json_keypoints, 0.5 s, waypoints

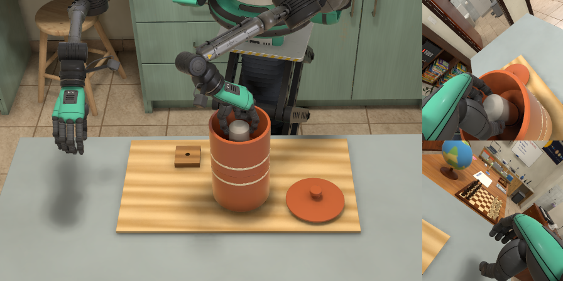R 690 -286 222, 20 6 -98, 94 26 21, 50, tips 15 14 124, 21 79 125, 4 79 125, -12 80 121, -28 82 109. L 571 85 244, -1 1 -100, 32 -95 -1, 28, tips 15 -17 124, 16 -75 125, 7 -45 63, -10 -43 56, -22 -42 51. Base. Camera 1785 442 1398, -69 -24 -68, -29 95 -4
{"right": {"points": [666.0, -293.1, 339.4, 657.4, -295.5, 214.7, 723.3, -277.1, 229.4], "thumb": [15.2, 14.3, 124.1], "index": [20.7, 79.4, 125.1], "middle": [4.2, 79.4, 124.9], "ring": [-12.3, 79.8, 121.5], "little": [-27.6, 82.1, 109.0]}, "left": {"points": [571.7, 84.7, 364.4, 578.5, 62.5, 244.2, 563.3, 108.1, 244.6], "thumb": [15.0, -17.1, 124.2], "index": [15.6, -75.2, 125.1], "middle": [6.6, -45.0, 62.8], "ring": [-10.1, -43.3, 55.8], "little": [-22.0, -41.7, 50.7]}, "base": [0.0, 0.0, 0.000]}

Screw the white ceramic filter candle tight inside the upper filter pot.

{"right": {"points": [666.0, -293.3, 339.2, 657.3, -295.7, 214.6, 723.2, -277.3, 229.3], "thumb": [15.0, 15.2, 124.0], "index": [20.7, 79.8, 125.2], "ring": [-12.2, 79.9, 121.5], "little": [-28.0, 82.3, 109.6]}, "left": {"points": [571.4, 84.2, 357.1, 575.7, 69.2, 237.0, 565.3, 100.5, 237.2], "thumb": [17.8, -39.3, 120.2], "index": [17.8, -53.6, 120.2], "middle": [6.6, -45.1, 62.8], "ring": [-10.2, -43.6, 55.6], "little": [-21.6, -41.7, 50.7]}, "base": [0.0, 0.1, 0.000]}
